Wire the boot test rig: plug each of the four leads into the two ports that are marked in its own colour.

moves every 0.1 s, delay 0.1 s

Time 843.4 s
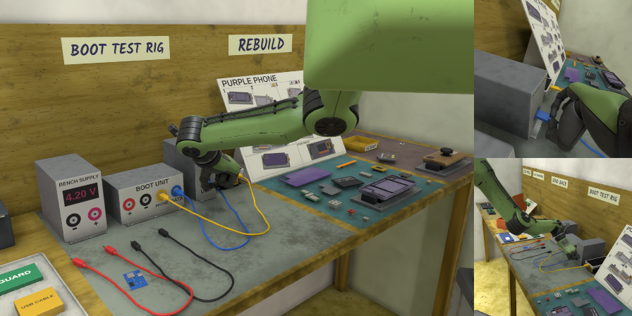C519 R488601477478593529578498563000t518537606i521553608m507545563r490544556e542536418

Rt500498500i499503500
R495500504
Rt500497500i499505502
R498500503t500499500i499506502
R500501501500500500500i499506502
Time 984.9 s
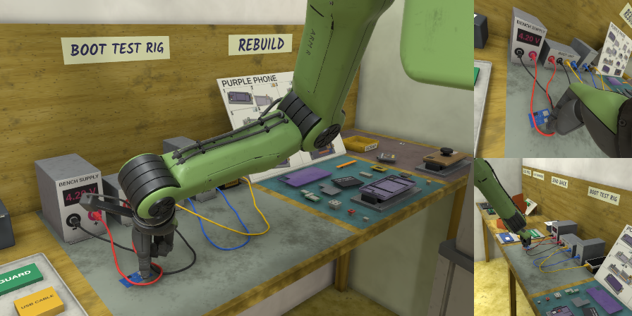C519 R464603395486599496502504600000t515540625i517552626m506544574r490540566e533539407

R500507502499499500500t501505498m500500497r500500497
R496503506501493499500t500506498i501491497
R493500510502489498500t501510496i502487495m500500497r500500497
R492500511502487498500t501512496i502487495m500500497r500500497
R492500512502486498500m500500497r500500497
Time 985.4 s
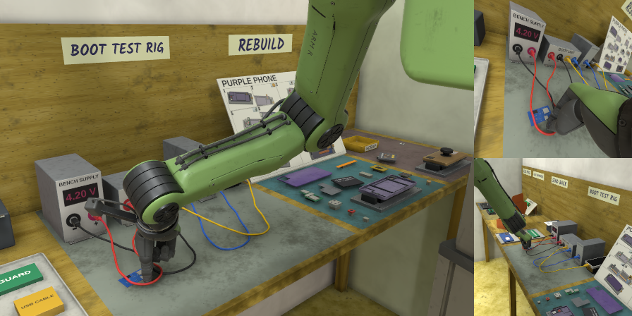C519 R463606397487599495496505600000t515540624i517550625m507544571r490540563e533538409

R492500512503486498500i502489496m500500497r500500497
R492500512503486498500t501504499i501497499m500500497r500500497
R491500512503485498500t501503498i501498499m500500497r500501498
R491500512503486499500t500502499i501500500m499500500r500501500
R490501513503486499500i500501500m500500503r500500503
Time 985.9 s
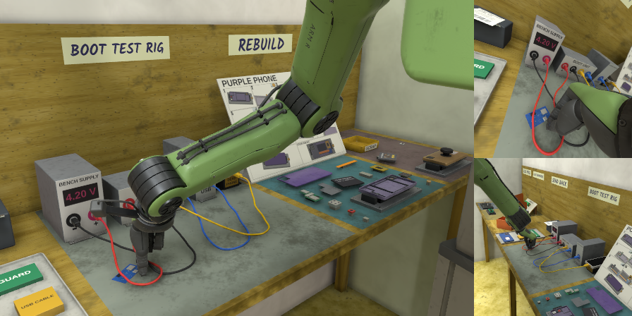C519 R460606402491600496473501596000t514539625i517549625m507544566r490541559e532534414

R491501512503486499500t501505499i500500499m500500504r500500504
R491501512503486499500t501508498i500498499m500500503
R492501512503488499500t501511497i500496498m500500501r500500501
R492501510502491499500t501510497i501497499m500500499r500500499
R496501507501495499500t501509497i501498499
